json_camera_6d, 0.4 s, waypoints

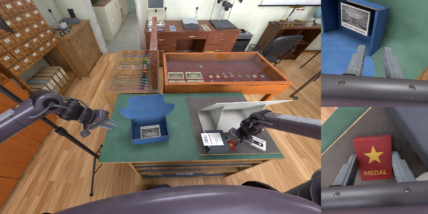R 448 230 737, 0 63 78, -83 -43 35, 54. L -250 97 611, 47 41 78, -85 46 26, 30. Base. Camera 740, 0 -63 -78
{"right": {"position": [0.448, 0.230, 0.737], "rotation": [-0.556, 0.646, -0.523, -0.831, -0.435, 0.347], "gripper": 0.054}, "left": {"position": [-0.250, 0.097, 0.611], "rotation": [0.248, 0.787, -0.565, -0.849, 0.457, 0.264], "gripper": 0.030}, "base": [0.000, 0.000, 0.000]}

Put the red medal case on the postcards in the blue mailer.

{"right": {"position": [0.432, 0.159, 0.653], "rotation": [-0.633, 0.583, -0.509, -0.767, -0.562, 0.311], "gripper": 0.047}, "left": {"position": [-0.249, 0.097, 0.610], "rotation": [0.248, 0.788, -0.564, -0.850, 0.456, 0.264], "gripper": 0.030}, "base": [0.000, 0.000, 0.000]}
